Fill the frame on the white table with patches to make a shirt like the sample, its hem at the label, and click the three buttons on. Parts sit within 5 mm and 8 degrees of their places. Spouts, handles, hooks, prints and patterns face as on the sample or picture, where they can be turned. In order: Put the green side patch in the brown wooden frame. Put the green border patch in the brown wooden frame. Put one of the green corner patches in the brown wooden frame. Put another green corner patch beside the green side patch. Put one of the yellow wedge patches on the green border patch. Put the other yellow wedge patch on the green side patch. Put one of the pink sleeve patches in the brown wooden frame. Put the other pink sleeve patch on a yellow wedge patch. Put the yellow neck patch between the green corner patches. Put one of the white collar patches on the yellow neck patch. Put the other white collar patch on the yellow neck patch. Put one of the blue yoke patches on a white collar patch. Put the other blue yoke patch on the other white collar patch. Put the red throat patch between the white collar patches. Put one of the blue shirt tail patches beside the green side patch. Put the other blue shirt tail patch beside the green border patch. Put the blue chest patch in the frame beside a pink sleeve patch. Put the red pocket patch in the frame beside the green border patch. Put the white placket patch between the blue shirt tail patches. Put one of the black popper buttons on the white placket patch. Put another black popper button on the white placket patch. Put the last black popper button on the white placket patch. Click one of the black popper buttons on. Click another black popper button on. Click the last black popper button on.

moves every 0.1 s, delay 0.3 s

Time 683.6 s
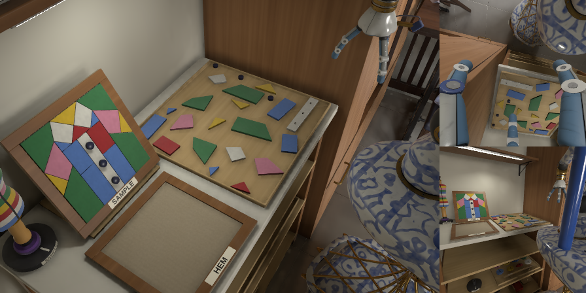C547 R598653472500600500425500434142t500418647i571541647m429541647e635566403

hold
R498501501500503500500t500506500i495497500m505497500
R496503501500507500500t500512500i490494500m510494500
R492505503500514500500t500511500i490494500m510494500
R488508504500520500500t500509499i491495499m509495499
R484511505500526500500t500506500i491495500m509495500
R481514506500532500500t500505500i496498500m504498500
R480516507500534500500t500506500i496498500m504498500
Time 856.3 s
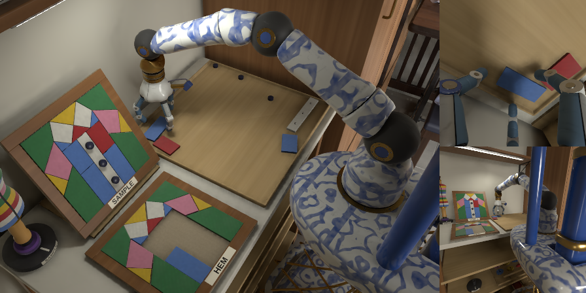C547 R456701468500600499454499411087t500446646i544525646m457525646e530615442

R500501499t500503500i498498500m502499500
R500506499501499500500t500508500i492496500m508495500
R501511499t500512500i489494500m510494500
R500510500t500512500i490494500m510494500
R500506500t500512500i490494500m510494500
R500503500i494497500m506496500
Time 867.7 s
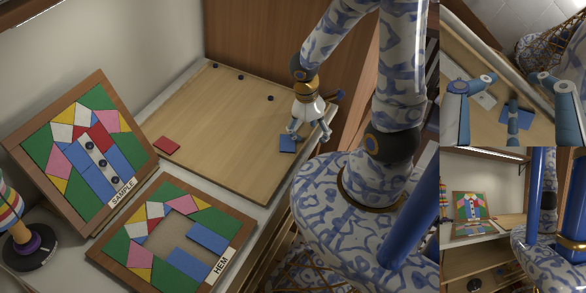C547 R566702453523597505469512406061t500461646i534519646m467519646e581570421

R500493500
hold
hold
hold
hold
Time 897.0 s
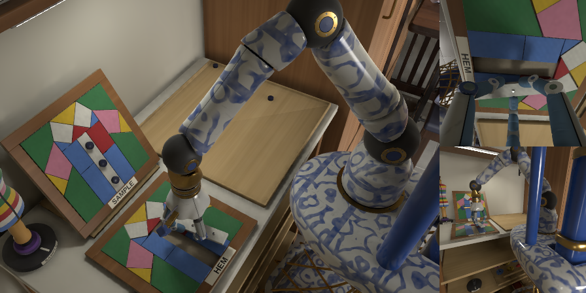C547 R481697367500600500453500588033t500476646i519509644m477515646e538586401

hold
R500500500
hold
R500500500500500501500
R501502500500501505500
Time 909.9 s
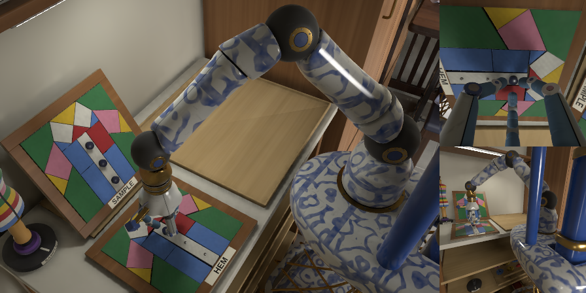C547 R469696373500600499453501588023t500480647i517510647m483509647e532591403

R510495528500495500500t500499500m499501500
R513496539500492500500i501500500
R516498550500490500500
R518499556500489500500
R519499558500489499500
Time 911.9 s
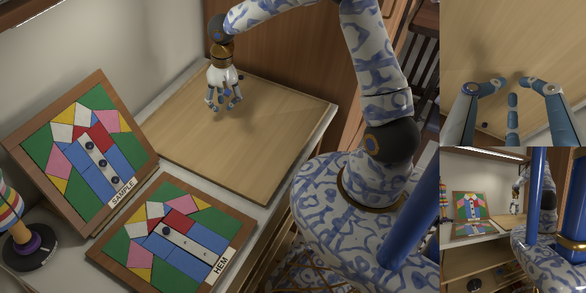C547 R504694482499600499405500533026t500479647i518511647m482510647e568591452

R518501556501488500500
R517503553501489500500
R514507544501491500500
R511510534501493500500
R507512523501496500500
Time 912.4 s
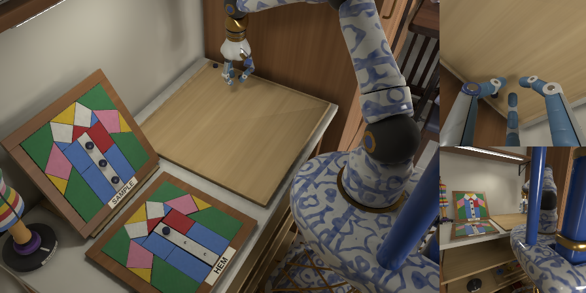C547 R514695514499600499401499512026t500479647i518511647m482510647e573603464

R503512513501498500500
R501507505
hold
hold
hold
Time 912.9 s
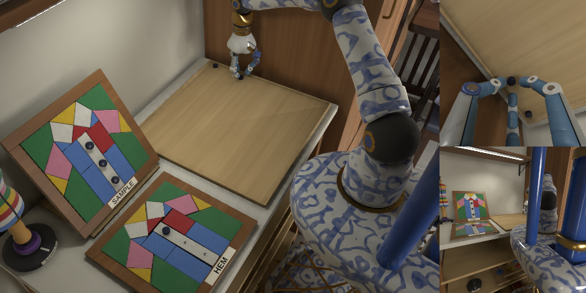C547 R518701525499600500400499504026t500479647i518511647m482510647e572612470

R500506500
R500512500
R500510500
R500506500
hold
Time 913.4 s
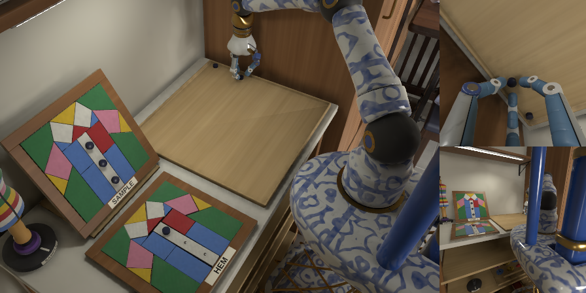C547 R518703525499600500400499504026t500479647i518511647m482510647e572613470

hold
Rt500503500i498499500m502499500
Rt500505500i496498500m504498500
Rt500505500
Rt500505500i496498500m504498500
Rt500505500i496498500m504497500
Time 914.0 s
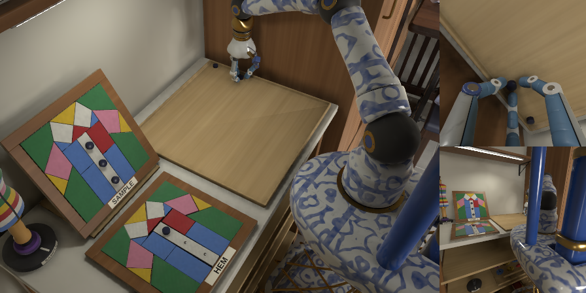C547 R518704525499600500400499504023t500481647i517510647m483510647e572613470

Ri496498500m504497500
Rt500503499i496498498m504497498
Rt500504497i494497496m506497496
hold
Ri495497497
Ri496497498
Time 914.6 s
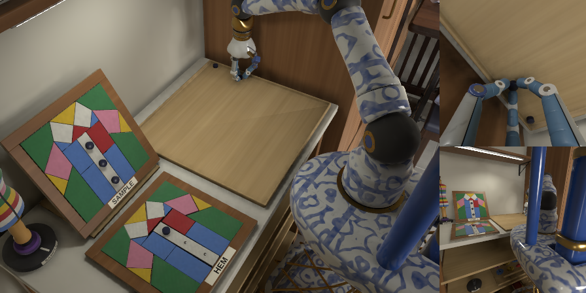C547 R518704525499600500400499504015t500485647i514508647m486508647e572613470

hold
hold
R500492499
R500484497e504493498
R498479487e505485494
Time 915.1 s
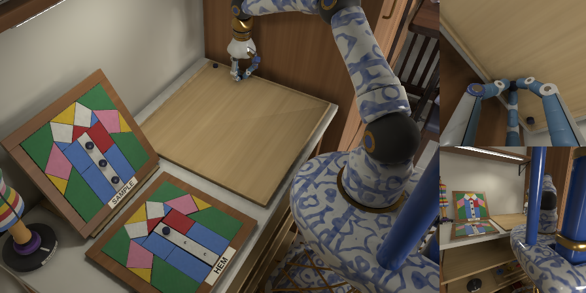C547 R518705525499600500400499504015t500485646i514508646m487508646e572614470

R494478474e504476488
R489484458e503472483
R487492447
R487497442
R486499441
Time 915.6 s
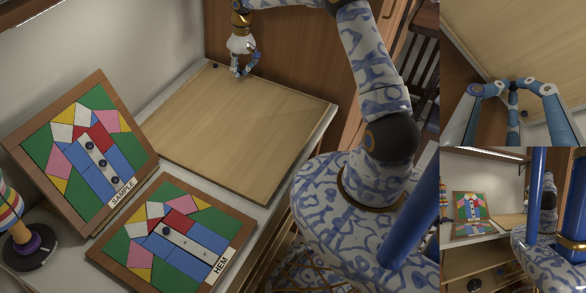C547 R516696517499600501400499504015t500485646i514508646m487508646e574603465

R486499441t500503499i495498498m504497498
R486499441
R486500441
R486500441
R486500441e490489482
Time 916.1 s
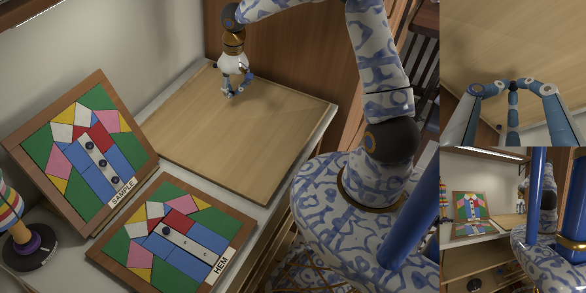C547 R508694485499600501400499504015t500485646i514508646m487508646e572589451

R486500441
R485499442
R485499441
R486500441
R486500441
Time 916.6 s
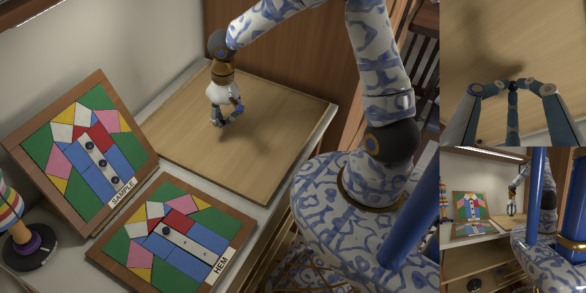C547 R501694452499600501400499504015t500485646i514508646m486508646e565583440

R485499442
R486500442
R486500441
R486500441e479506483
R486500442
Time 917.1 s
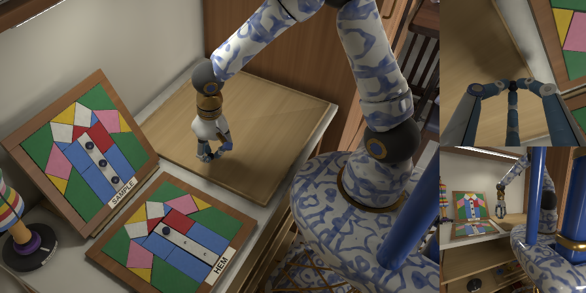C547 R493694419500600501400500504015t500485646i514508646m486508646e555581427

R486500443499500500500
R486500444
R487501448
R489504455
R492507465
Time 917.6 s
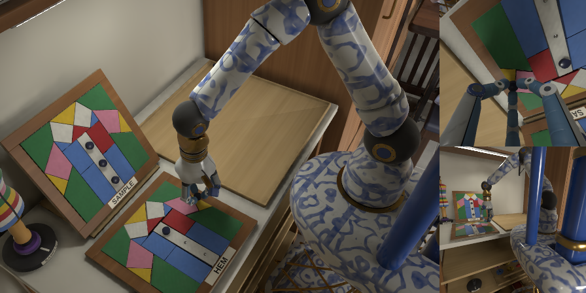C547 R485694386500600500400500504015t500485646i514508646m486508646e543585416

R494508476
R497508486
R499505494
hold
R500500500
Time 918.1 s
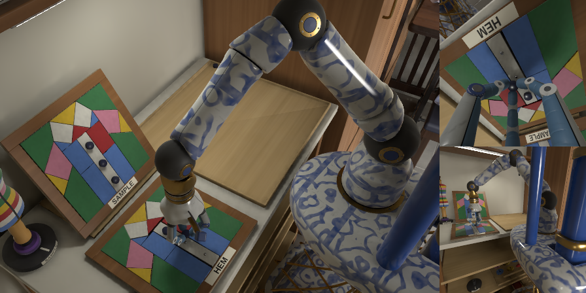C547 R480698366500600500400500504015t500485646i514508646m486508646e534590407

hold
hold
R500503501
R500505501
R500505500
R501504500
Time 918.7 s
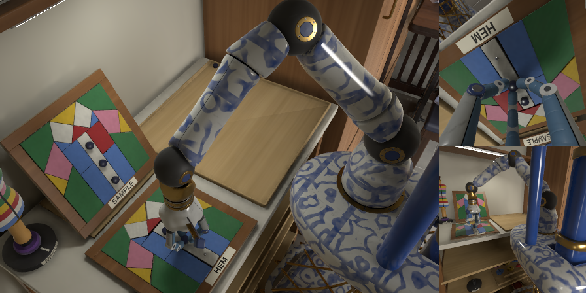C547 R480699366500600500400500504015t500485646i514508646m486508646e534590407

R501503500
R500502500
hold
hold
Ri497498498m503498499
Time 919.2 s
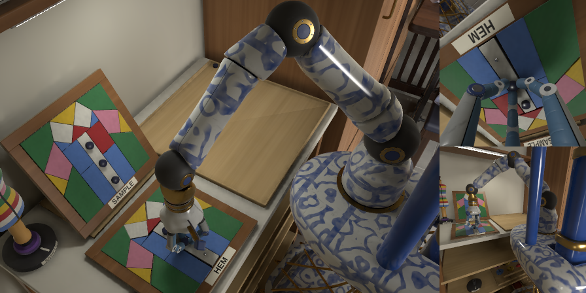C547 R480701366500600500400500504015t500485646i514508646m486508646e533591407

Rt500501500i499499500m501499500
Rt500499500i501500500m499500500
Rt500498500i501501500m499501500
Rt500498500i502501500m498501500
Rt500498500i502501500m498501500
Rt500498500i502501500
Rt500498500i501501500
R500499500
R500495500t500499500
R500490500
R501488500
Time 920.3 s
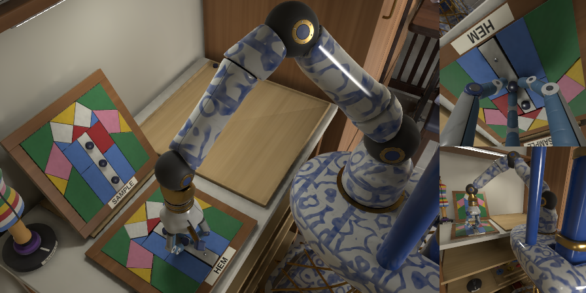C547 R480701366500600500400500504022t500481647i517509646m483509647e533591407

R501489500
R500494500
hold
hold
hold
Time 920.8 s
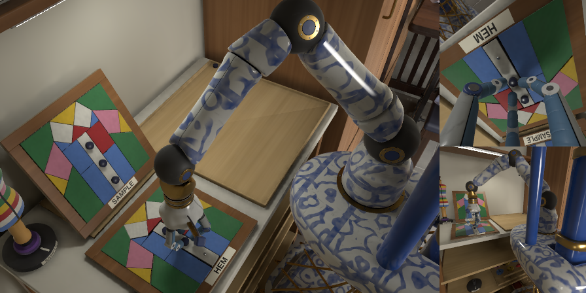C547 R480696365500600500400500504023t500480647i517510646m483509647e535589407

R501497508500498500500t500497500i502501500m497502500
R502494518501496500500
R503494530502494499500t500498500i502501500e508495516
R504496541503492499500e509496520
R505498553504489498500e512496522
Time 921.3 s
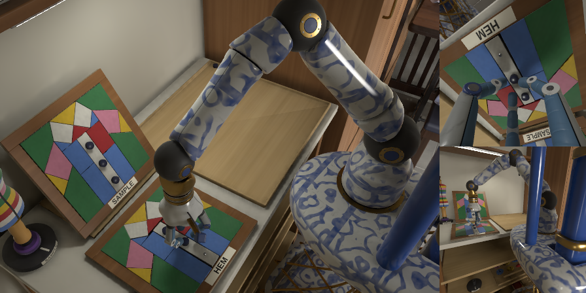C547 R481695369500600500400500501026t500478647i518510646m482510647e537588409

R506499559505487497500e513497522
R506500562506487497500e513497522
R506500563506487497500
R506500562505488497500
R506500561505488497500
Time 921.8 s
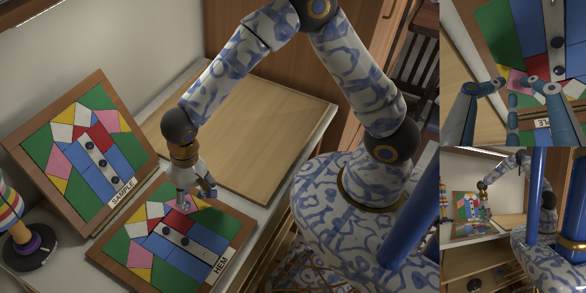C547 R483694398502600508402504480028t500478647i519511646m480511647e543586421

R506500562505487496500
R506500562505487496500
R505500562505487496500
R506499562505487495500e508508522
R506500562505488495500
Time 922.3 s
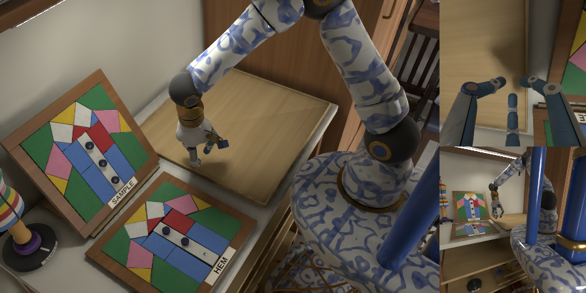C547 R486694433506598517410513458028t500478647i519511646m480511647e550586432

R505500562505488495500
R505500561505487495500
R506500562505487495500
R505500562504488495500
R505500562504488495500
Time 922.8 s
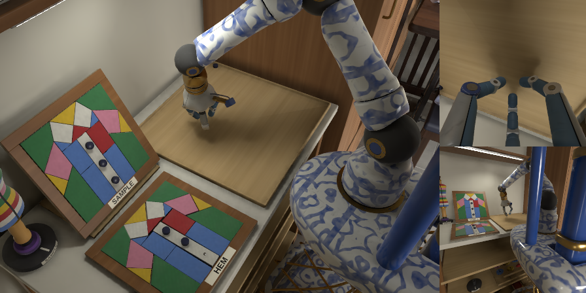C547 R490694468509596527425525439029t500478647i519511646m480511647e553592443

R505500562505487495500
R505500562505487494500e501521520
R504500562505488494500
R504500562504488494500
R504501559504488494500
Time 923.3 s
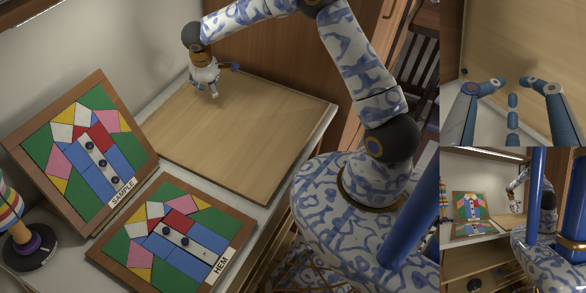C547 R493694503512592536445537425029t500478647i519511646m480511647e554601455

R503502556504489494500
R503504548504491495500
R502507538504493496500
R500510525503495497500
R498511515502497498500
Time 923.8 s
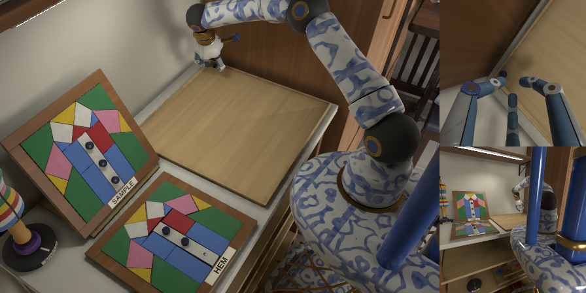C547 R496696535515589544465546418029t500478647i519511646m480511647e552617463

R498506507
hold
hold
hold
hold
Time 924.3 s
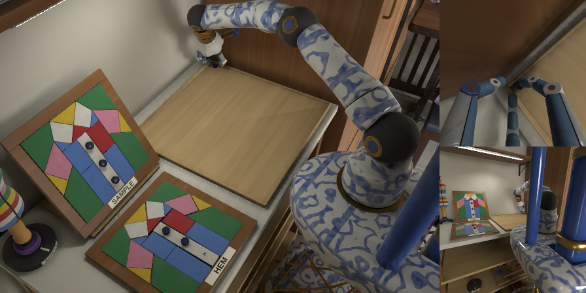C547 R497699543516587547471549418029t500478647i519511646m480511647e549625465

hold
R500506499500499501500
R500511499
R501510499
R500506499
R500503500
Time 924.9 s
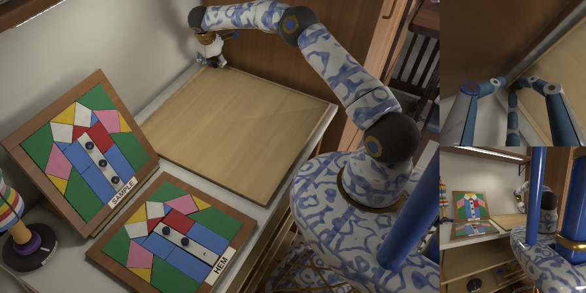C547 R497702543515587547471549418029t500478647i519511646m480511647e549625465

hold
Rm499501501
hold
Rt500503500i498499500m501500501
Rt500505500i496498500m503498501
Rt500505500m504498500
Rt500505500i496498500m504498500
Rt500501499i499499499m502499499
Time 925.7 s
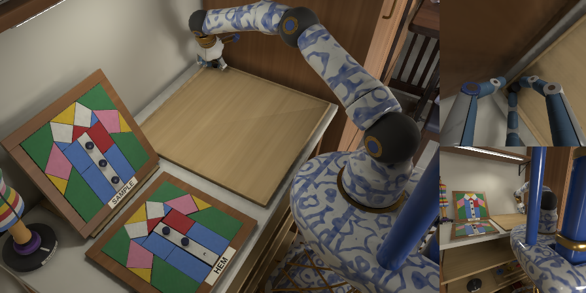C547 R497703542514587547471549418025t500479647i518510646m483510646e549625465

Rt500502498i497498498m503498498
Rt500503499i496498498m505498498
hold
R501499499
R503499497
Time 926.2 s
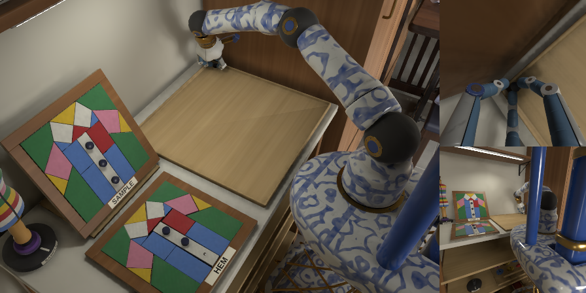C547 R497704543515587547471549418017t500484645i516508646m486508646e549625465

R505500494
R506500490
R508500486i496499499m503499499e511485500
R510499484
R511499484m501499500
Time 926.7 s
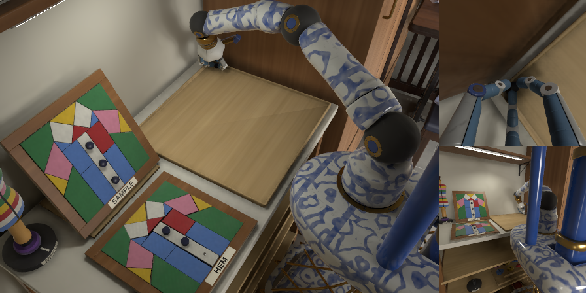C547 R498704541514587547471549418013t500487646i514507645m488507646e551621465

R510500484t500498501i501501502m498501502
R509500486t500501500i500500501m500499500
R507500489t500499501i501501501m498501501
R505500492
R503500496
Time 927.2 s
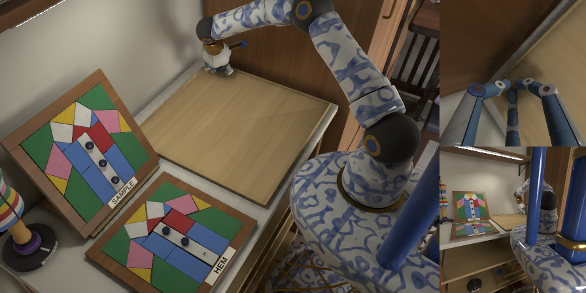C547 R503704532514587547471550418011t500486646i512507646m489507646e557612463

Rt500499500
hold
hold
Rt500494500i505503500m495503500
Rt500492500i507504500m493504500
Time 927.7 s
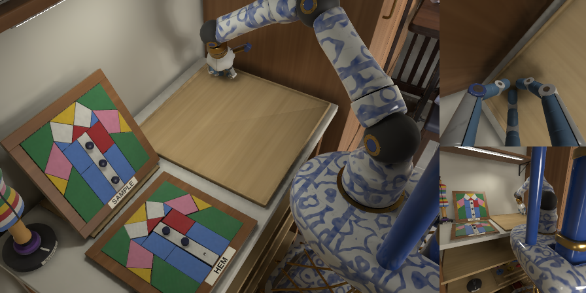C547 R505704529514587547471549418013t500485646i513507646m488507646e558610463

hold
hold
Ri503502501m497502501
hold
R500498500
R500494500i502502501m498502501
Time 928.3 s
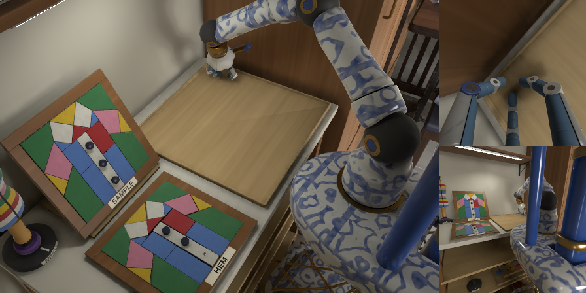C547 R505703529514587547471549418027t500477646i519511646m482510646e558610463

R500491500i501501500m499501500
R500490500
R500492500i499499500
R500496500m501500500
hold
hold
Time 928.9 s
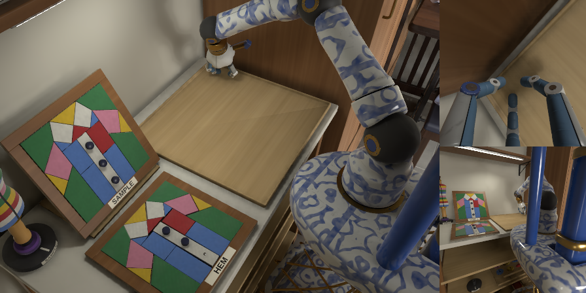C547 R505700529514587547472549418030t500477646i520512647m480512647e558608462

R495500508
R490500516500499499500
R486500522
R484500524
R486500522
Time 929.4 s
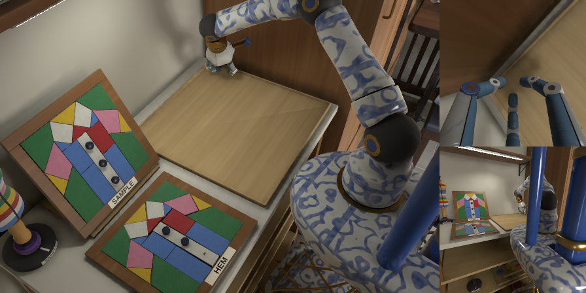C547 R504699532515587547472549418029t500477646i519511647m481512647e556612463

R489500516
R494499509
hold
hold
hold
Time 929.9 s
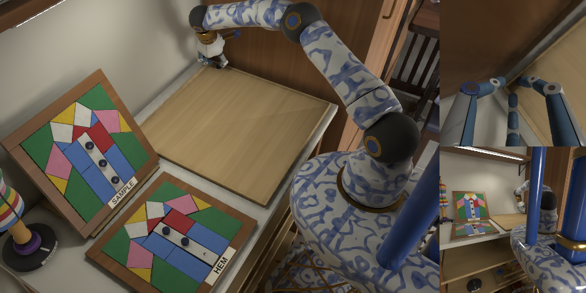C547 R497699542515587546472549417029t500477646i519511647m481512647e549624465

R502498500501503500500t500499500i501501500m499500500
R504497499501507500500
R506498498501510500500
R507500498502511500500
R505503499502509500500
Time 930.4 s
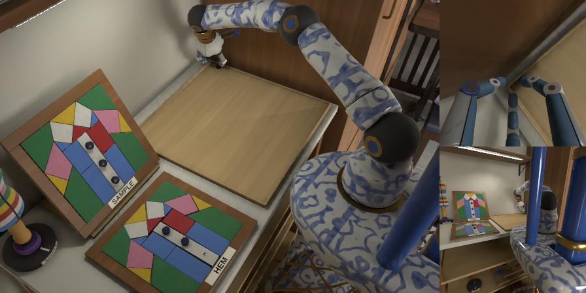C547 R497699543516587547470550419030t500477647i520511647m480512647e549624465

R503505499501506500500
R502503500500504499500
R501501500
R500500499500500500500
hold
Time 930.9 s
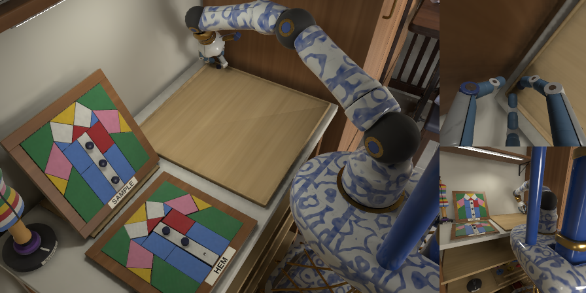C547 R500700542524586546457552426031t500477647i520512647m480512647e546626464

hold
R500506501
R500510501
R500509500
R500505500
